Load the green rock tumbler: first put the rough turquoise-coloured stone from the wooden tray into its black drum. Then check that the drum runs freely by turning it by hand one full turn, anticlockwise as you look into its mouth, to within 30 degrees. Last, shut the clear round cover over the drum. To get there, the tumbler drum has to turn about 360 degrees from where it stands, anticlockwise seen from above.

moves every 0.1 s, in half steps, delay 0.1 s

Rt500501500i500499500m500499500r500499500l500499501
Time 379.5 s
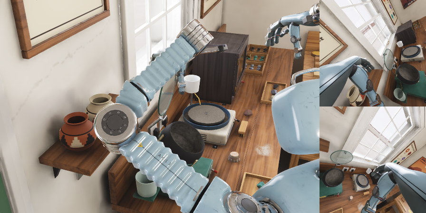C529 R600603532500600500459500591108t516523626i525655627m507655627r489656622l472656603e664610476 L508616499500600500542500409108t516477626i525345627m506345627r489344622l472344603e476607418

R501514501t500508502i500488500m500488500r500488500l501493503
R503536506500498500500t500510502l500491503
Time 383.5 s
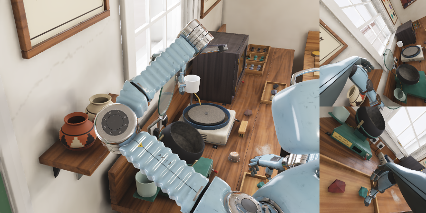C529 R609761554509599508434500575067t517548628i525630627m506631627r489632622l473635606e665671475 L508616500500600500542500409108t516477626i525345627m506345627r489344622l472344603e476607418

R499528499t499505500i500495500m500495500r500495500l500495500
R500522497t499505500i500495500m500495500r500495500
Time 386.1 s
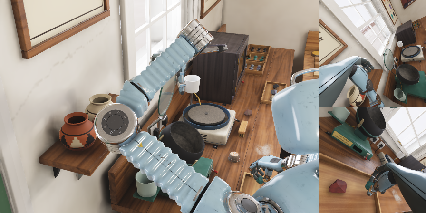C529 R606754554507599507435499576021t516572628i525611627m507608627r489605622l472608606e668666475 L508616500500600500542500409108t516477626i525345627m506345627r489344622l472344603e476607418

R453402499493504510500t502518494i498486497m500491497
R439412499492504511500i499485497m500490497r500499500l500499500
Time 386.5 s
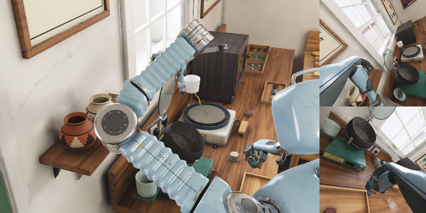C529 R595734554500600501438499578020t516573628i525611627m506608627r489605622l472608606e668657478 L508616499500600500542500409108t516477626i525345627m506345627r489344622l472344603e476607418

R412438498489506514500
R408444499492506514500
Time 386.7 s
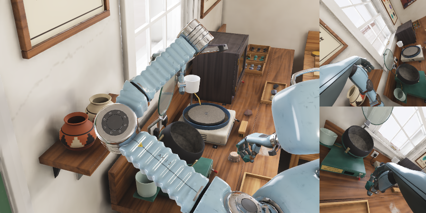C529 R586727554494600497440499580020t516573628i526611627m506607627r489604622l472607606e665656480 L508616499500600500542500409108t516477626i525345627m506345627r489344622l472344603e476607418

R408446499492506514500
R407446498492506514500
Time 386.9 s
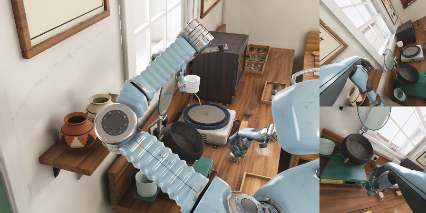C529 R575721554489599494442498581020t516573628i526611627m506607627r489604622l472607606e660657483 L508616499500600500542500409108t516477626i525345627m506345627r489344622l472344603e476607418

R407446498492506514500
R407448498492506514500
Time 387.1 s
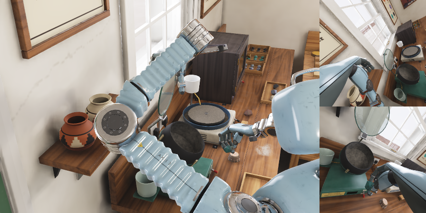C529 R564715553484598491444498583020t516573628i526611627m506607627r489604622l472607606e654657486 L508616499500600500542500409108t516477626i525345627m506345627r489344622l472344603e476607418

R407448498492506514500
R405454502492506514500
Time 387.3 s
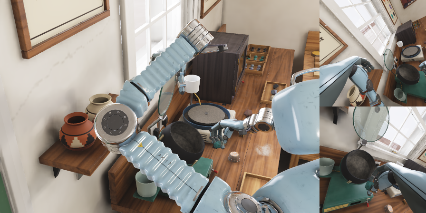C529 R554709553478597488446498584020t516573628i526611627m506607627r489604622l472607606e647657489 L508616499500600500542500409108t516477626i525345627m506345627r489344622l472344603e476607418

R404466506492506514500
R408502516493504510500
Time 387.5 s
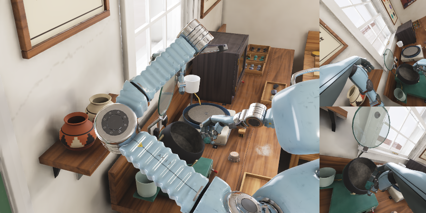C529 R543704554473595485448499585020t516573628i526611627m506607627r489604622l472607606e639658491 L508616499500600500542500409108t516477626i525345627m506345627r489344622l472344603e476607418

R415538526497502506500
R428568530500502503500
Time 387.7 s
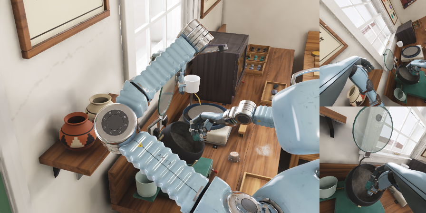C529 R533706556470594482449500586020t515573628i526611627m506607627r489604622l472607606e628660492 L508616499500600500542500409108t516477626i525345627m506345627r489344622l472344603e476607418

R441580529
R455578523
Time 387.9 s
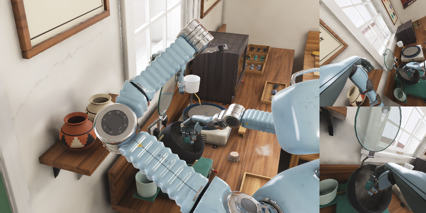C529 R525714559469593482449500586020t515573628i526611627m506607627r489604622l472607606e618664491 L507616500500600500542500409108t516477626i525345627m506345627r489344622l472344603e476607418

R466566517
R477548511
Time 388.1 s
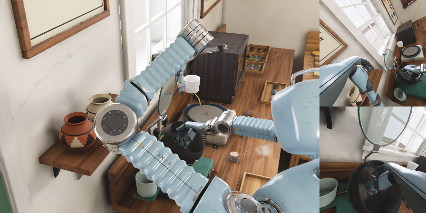C529 R520721561469593482449500586020t515573628i526611627m506607627r489604622l472607606e609666489 L507616500500600500542500409108t516477626i525345627m506345627r489344622l472344603e476607418

R486534509
R489524509
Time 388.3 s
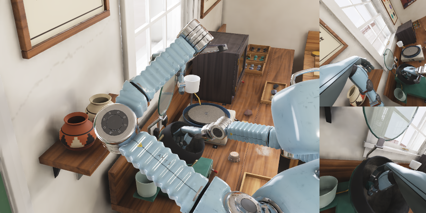C529 R518726562469593482449499586020t515573628i526611627m506607627r489604622l472607606e604668487 L507616499500600500542500409108t516477626i525345627m506345627r489344622l472344603e476607418

R490522507
R494514503
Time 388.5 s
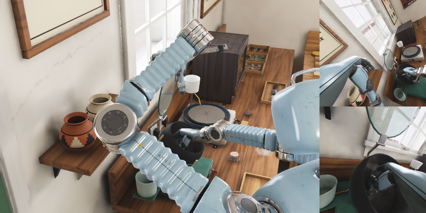C529 R516728563469593482449499586020t515573628i526611627m506607627r489604622l472607606e600668486 L508616500500600500542500409108t516477626i525345627m506345627r489344622l472344603e476607418

hold
Rt504519493m500492498
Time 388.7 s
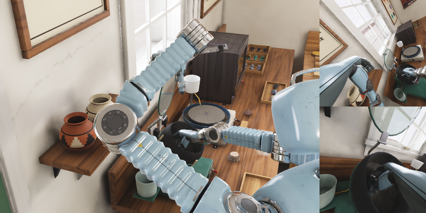C529 R516729563469593483449499586020t515573628i526611627m506607627r489604622l472607606e599669486 L508616499500600500542500409108t516477626i525345627m506345627r489344622l472344603e476607418

Rt503517494i497486498
R500500500t503518494
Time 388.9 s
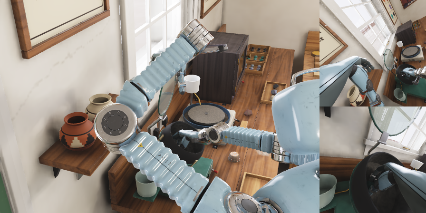C529 R516729563469593483449499586020t516573628i526611627m506607627r489604622l472607606e599669486 L508616499500600500542500409108t516477626i525345627m506345627r489344622l472344603e476607418

Rt503518494
hold
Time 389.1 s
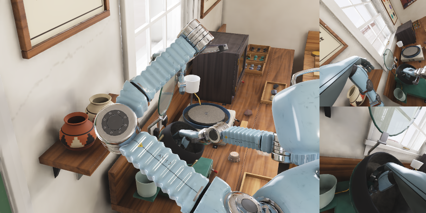C529 R516729563469593483449499586020t516573628i525612627m506607627r489604622l472607606e600668486 L508616499500600500542500409108t516477626i525345627m506345627r489344622l472344603e476607418

hold
Rt502516495i499488498m500493498
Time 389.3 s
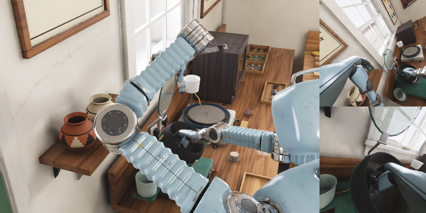C529 R516729563469593483449499586020t517573628i525612627m506607627r489604622l472607606e600668486 L508616499500600500542500409108t516477626i525345627m506345627r489344622l472344603e476607418

Rt501506498i499495499m500497499
Rt500499500i500501500m500501500r500501500l500501500
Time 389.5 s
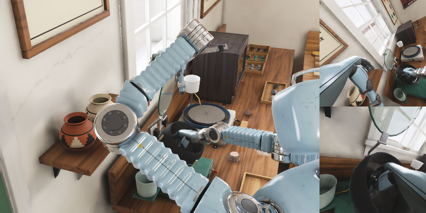C529 R516729563469593483449499586020t517573628i525612627m506607627r489604622l472607606e600668486 L508616499500600500542500409108t516477626i525345627m506345627r489344622l472344603e476607418

Rt500498498i500503500m500503500r500503500l500503500
Rt500497499i500505500m500505500r500505500l500505500
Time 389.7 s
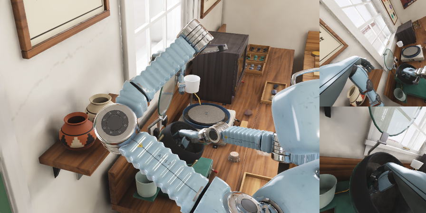C529 R516729563469593483449499586023t516571628i525612627m506607627r489604622l472608606e600669486 L507616499500600500542500409108t516477626i525345627m506345627r489344622l472344603e476607418

Rt500491499i500511500m500512500r500514500l500516500
Rt500486500i500511500m500512500r500514500l500514500
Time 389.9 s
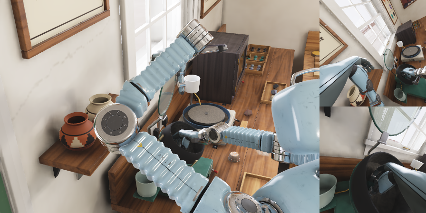C529 R516730563469593483449499586027t516570627i525616627m506611627r489608622l472611606e599669486 L507616499500600500542500409108t516477626i525345627m506345627r489344622l472344603e476607418

Rt501492498i500504500m501508500
Rt500497499i500498500
